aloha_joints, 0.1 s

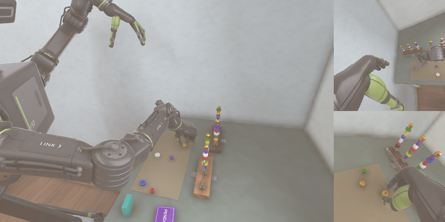R joints 74 15 -83 73 50 -57 59, 611 16 30, -3 17 -99, 99 17 0, 11, tips 15 28 125, 15 65 125, 7 43 74, -10 40 66, -21 39 59. L joints 137 39 -89 101 -81 96 -118, 425 142 438, 0 0 -100, -100 0 0, 96, tips 15 12 123, 21 -106 124, 4 -106 125, -13 -107 122, -28 -104 102. Torso joints 371. Base. Camera 393 -632 544, 19 86 -47, 97 -24 -4
[2.393, 0.687, -1.553, 1.766, -1.412, 1.672, -2.052, 1.00, 0.015, 0.012, 0.123, 0.021, -0.106, 0.124, 0.004, -0.106, 0.125, -0.013, -0.107, 0.122, -0.028, -0.104, 0.102, 1.283, 0.268, -1.457, 1.272, 0.866, -0.996, 1.023, 0.11, 0.015, 0.028, 0.125, 0.015, 0.065, 0.125, 0.007, 0.043, 0.074, -0.010, 0.040, 0.066, -0.021, 0.039, 0.059, 0.371, 0.000, 0.000, 0.000]

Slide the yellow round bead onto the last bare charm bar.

[2.393, 0.687, -1.553, 1.766, -1.412, 1.672, -2.052, 1.00, 0.015, 0.012, 0.123, 0.021, -0.106, 0.124, 0.004, -0.106, 0.125, -0.013, -0.107, 0.122, -0.028, -0.104, 0.102, 1.261, 0.263, -1.461, 1.255, 0.848, -0.974, 1.024, 0.03, 0.015, 0.035, 0.124, 0.015, 0.061, 0.125, 0.007, 0.043, 0.074, -0.010, 0.040, 0.066, -0.021, 0.040, 0.059, 0.371, 0.000, 0.000, 0.000]
